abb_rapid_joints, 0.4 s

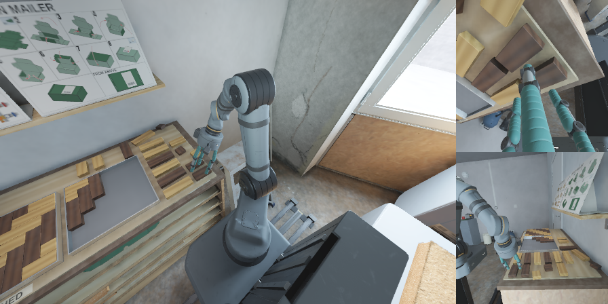R joints 53 -44 11 128 20 59 -51, 423 -36 62, 1 45 -89, 1 -89 -45, 64. Torso joints 678. Base. Camera 2 120 659, 52 -41 -75, -62 -79 0
MoveAbsJ [53.4,-43.9,11.3,128.2,19.9,58.9,-51.1], vmax, fine, tool0;
g_MoveTo 64.3;
Set_torso [677.8];
Set_base [0.0,0.0,0.0];

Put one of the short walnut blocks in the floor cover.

MoveAbsJ [52.8,-44.3,11.2,129.0,20.1,58.3,-50.1], vmax, fine, tool0;
